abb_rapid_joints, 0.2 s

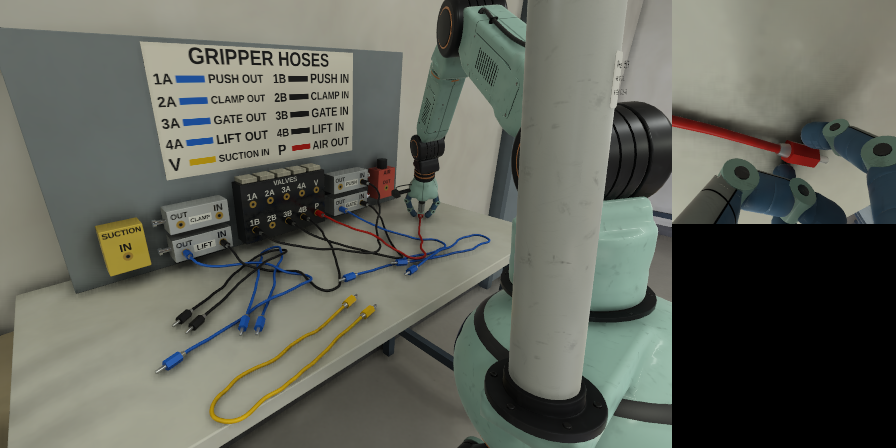R joints 35 50 89 -8 17 27, 490 -390 12, 21 -27 -94, 56 -76 34, 33, tips 0 28 102, 20 11 146, -20 11 146. Torso joints 281. Base. Camera -160 485 413, 72 -58 -37, -63 -78 -1
MoveAbsJ [34.5,49.5,88.7,-7.8,16.7,27.1], vmax, fine, tool0;
g_MoveTo 33.3;
Set_thumb [0.0,28.3,102.1];
Set_index [20.1,11.1,146.4];
Set_middle [-19.6,11.5,146.5];
Set_torso [281.5];
Set_base [0.0,0.0,0.0];

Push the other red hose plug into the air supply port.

MoveAbsJ [34.5,49.6,88.6,-7.8,16.8,27.1], vmax, fine, tool0;
g_MoveTo 31.1;
Set_thumb [0.0,28.2,102.1];
Set_index [16.6,9.7,146.9];
Set_middle [-16.6,9.4,147.0];
